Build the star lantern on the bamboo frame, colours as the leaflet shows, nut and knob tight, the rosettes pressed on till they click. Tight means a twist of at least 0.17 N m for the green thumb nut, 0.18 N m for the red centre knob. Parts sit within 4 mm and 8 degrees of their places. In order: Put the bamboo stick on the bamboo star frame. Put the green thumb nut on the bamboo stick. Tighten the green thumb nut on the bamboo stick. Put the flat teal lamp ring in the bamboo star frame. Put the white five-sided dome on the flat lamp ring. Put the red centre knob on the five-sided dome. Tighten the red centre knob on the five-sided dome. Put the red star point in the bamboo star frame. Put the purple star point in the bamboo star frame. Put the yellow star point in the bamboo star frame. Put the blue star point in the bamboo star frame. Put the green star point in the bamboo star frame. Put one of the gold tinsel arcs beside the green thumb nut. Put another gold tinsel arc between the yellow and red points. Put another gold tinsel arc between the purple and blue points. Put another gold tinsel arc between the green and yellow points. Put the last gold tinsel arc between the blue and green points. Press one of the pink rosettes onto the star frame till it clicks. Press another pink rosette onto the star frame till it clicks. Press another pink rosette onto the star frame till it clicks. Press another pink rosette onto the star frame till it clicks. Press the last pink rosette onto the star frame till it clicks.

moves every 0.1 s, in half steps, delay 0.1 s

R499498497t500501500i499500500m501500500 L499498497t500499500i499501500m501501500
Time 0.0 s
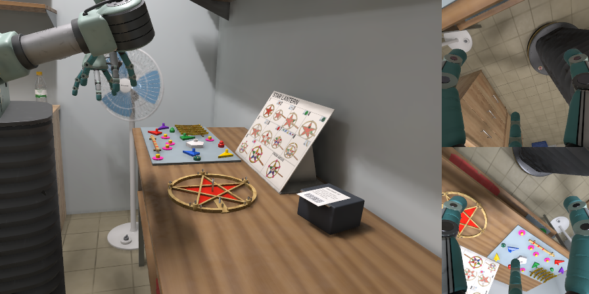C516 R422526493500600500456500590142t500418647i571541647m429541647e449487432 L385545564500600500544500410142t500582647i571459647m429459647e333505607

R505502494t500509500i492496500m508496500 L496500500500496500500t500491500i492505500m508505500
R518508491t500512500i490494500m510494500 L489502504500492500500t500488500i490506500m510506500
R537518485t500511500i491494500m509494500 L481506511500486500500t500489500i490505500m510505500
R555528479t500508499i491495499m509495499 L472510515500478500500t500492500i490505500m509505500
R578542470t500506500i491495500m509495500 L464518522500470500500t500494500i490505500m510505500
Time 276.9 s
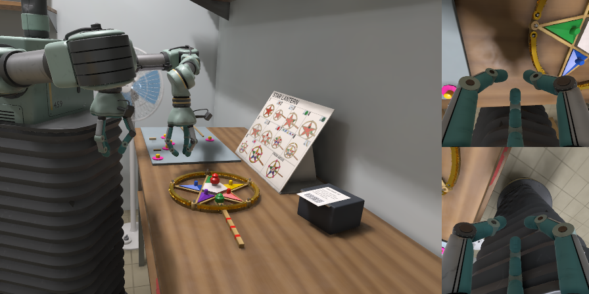C516 R431565459500600500404500471031t500476647i520512646m479512646e450504392 L472581519506600493576491435027t500522646i519489647m481489647e465509589

L458494629504496504500
L456498628504496504500
L454498627505496503500
L452498626507498504500
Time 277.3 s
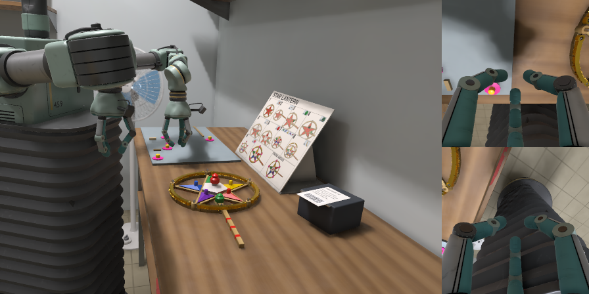C516 R431565459500600500404500471031t500476647i520512646m479512646e450504392 L465580541504600495577494437027t500522646i519489647m481489647e447510609

L449498624507498504500
L447500623506496505500
L447502619
L452510605504496504500
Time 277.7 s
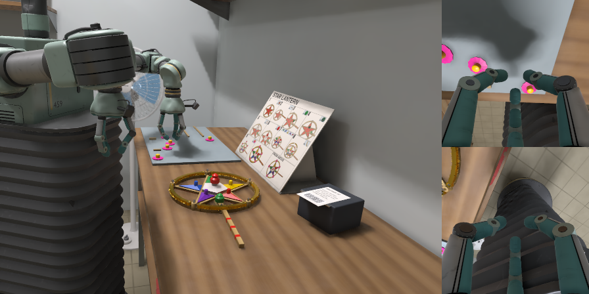C516 R431565459500600500404500471031t500476647i520512646m479512646e449504392 L457580562502600498578497438027t500522646i519489647m481489647e423515623

L460520588
L471528557e432530511
L484530532
L494520513
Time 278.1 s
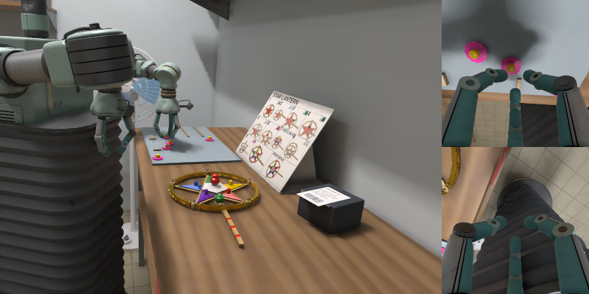C516 R431565459500600500404500471031t500476647i520512646m479512646e449504392 L450584577500600499579499439027t500522646i519489647m481489647e403522628

hold
L497502501
hold
hold
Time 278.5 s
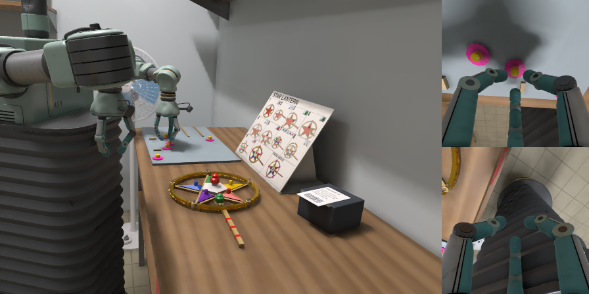C516 R431565459500600500404500471031t500476647i520512646m479512646e449504392 L450586578500600499579500439027t500522646i519489647m481489647e401524629

L498512499t500498501i498501500m501501500
L498528499t500497499i495503498m505503498
L498538499t500498500i499501499m501501499
L498538499
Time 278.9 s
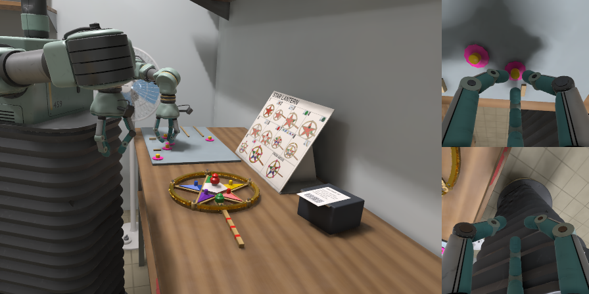C516 R431565459500600500404500471031t500476647i520512646m479512646e449504392 L450589578500600500579500439022t500520646i516491646m484491646e401524629

L498524499i501499501m499499501
hold
hold
hold
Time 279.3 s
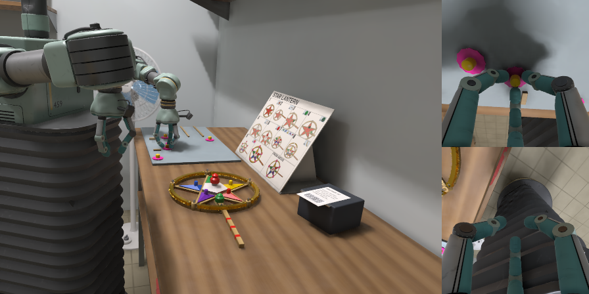C516 R431565459500600500404500471031t500476647i520512646m479512646e449504392 L450594578500600500579500439023t500520646i517490647m483490647e402523629

Lt500496500i496502500m504503500
Lm505503500
Lt500495500i495503500m505503500
Lt500499500i498501499m502501499
Lt500496498i494504497m506504497
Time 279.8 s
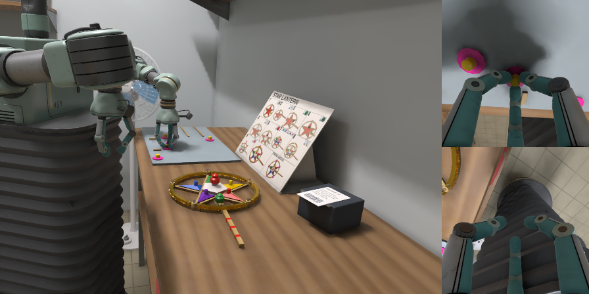C516 R431565459500600500404500471031t500476647i520512646m479512646e449504392 L450594578500600499579500439014t500515647i513492647m487493647e402523629

Lt500491496i488507493m512507493
Lt500487494i484509491m516509490
L496496498t500488494
L496492498
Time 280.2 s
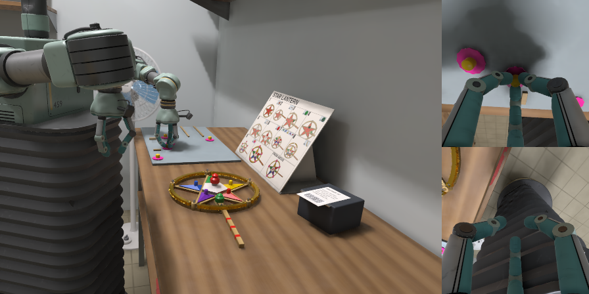C516 R431565459500600500404500471031t500476647i520512646m479512646e449504392 L450594578500600499579500439010t500513646i511494646m489494646e402523629

L496482498
L500468496
L504448487
L512432468
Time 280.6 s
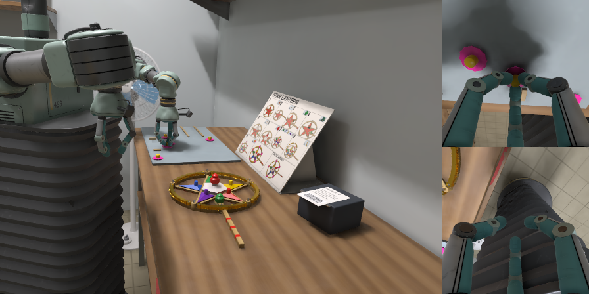C516 R431565459500600500404500471031t500476647i520512646m479512646e449504392 L450591578500600499579500439010t500513646i511494646m489494646e402523629

L525428437
L539436405502500501500
L549456381
L552474370e669432431
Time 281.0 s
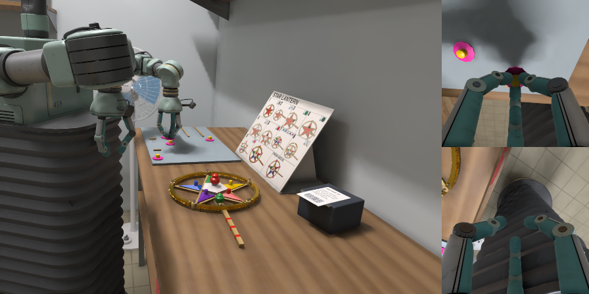C516 R431565459500600500404500471031t500476647i520512646m479512646e449504392 L455580567500600500579500439010t500513646i511494646m489494646e413519627

L549488366e665444413
L548494365e654452398
L546496364
L547498362
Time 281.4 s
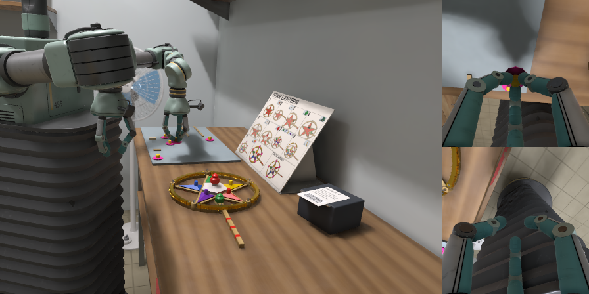C516 R431565459500600500404500471031t500476647i520512646m479512646e449504392 L464578545500600501579501439010t500513646i511494646m489494646e441509613

L545496361
L543496361
L539498361
L538498362
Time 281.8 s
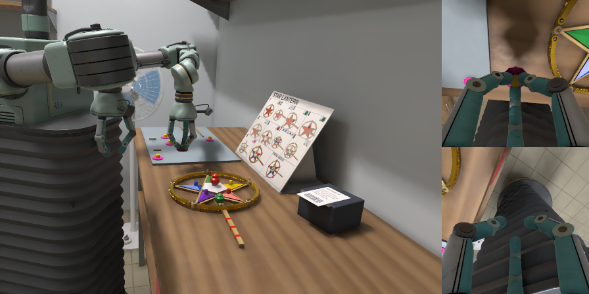C516 R431565459500600500404500471031t500476647i520512646m479512646e449504392 L472578521499600501579501439010t500513646i511494646m489494646e462506592

L536498361
L534496361
L532496360
L531496359
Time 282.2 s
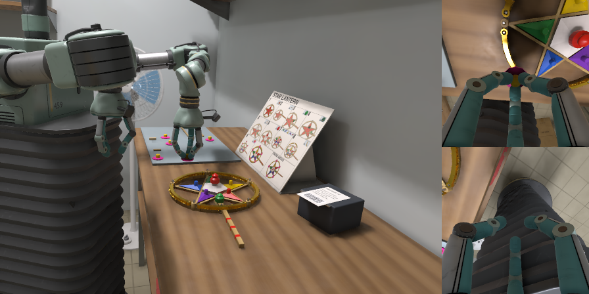C516 R431565459500600500404500471031t500476647i520512646m479512646e450504392 L478578498499600501579501439010t500513646i511494646m489494646e474506569

L531498359
L528500360
L525502361
L522508363
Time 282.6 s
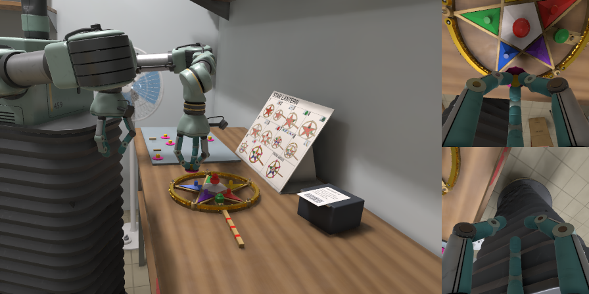C516 R431565459500600500404500471031t500476647i520512646m479512646e450504392 L484578474499600501579501439010t500513646i511494646m489494646e480507545

L518522384
L512538410
L507546445
L503542472
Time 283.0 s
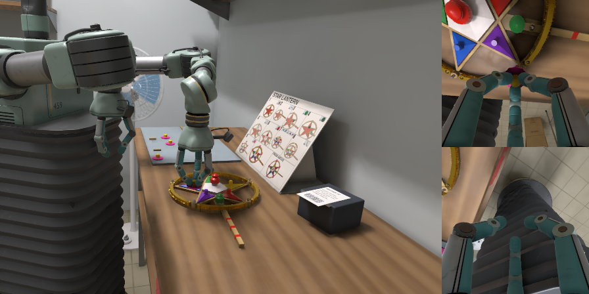C516 R431565459500600500404500471031t500476647i520512646m479512646e450504392 L487583454499600501579501439010t500513646i511494646m489494646e479510524

L502526492
L500512500
hold
hold
